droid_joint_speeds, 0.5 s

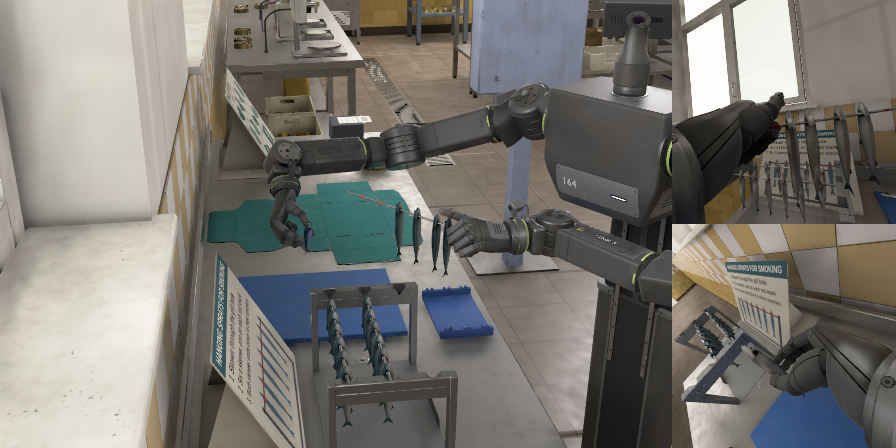R joints 51 54 -35 59 110 -77 19, 580 -352 207, -22 86 -46, 92 3 -38, 13, tips 13 27 104, 20 52 106, 6 52 105, -9 35 47, -18 35 43. L joints 66 36 -88 127 -23 -65 122, 508 -34 279, 58 -65 -49, -73 -15 -67, 0, tips 46 -84 66, 19 -38 47, 4 -37 45, -11 -35 41, -24 -36 42. Torso joints 826. Base. Camera 1448 952 890, -54 -75 -39, -80 59 -2

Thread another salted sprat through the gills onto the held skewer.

[-0.59, -0.03, 0.54, 0.37, 0.72, 0.21, -0.31, 1.00, 0.000, 0.000, 0.000, 0.000, 0.000, 0.000, 0.000, 0.000, 0.000, 0.000, 0.002, -0.002, 0.000, 0.000, 0.000, 0.00, 0.00, 0.00, 0.00, 0.00, 0.00, 0.00, 1.00, 0.000, 0.000, 0.000, 0.000, -0.002, -0.002, 0.000, -0.002, -0.002, 0.000, -0.003, -0.006, 0.000, -0.001, -0.003, 0.001, 0.000, 0.000, 0.000]
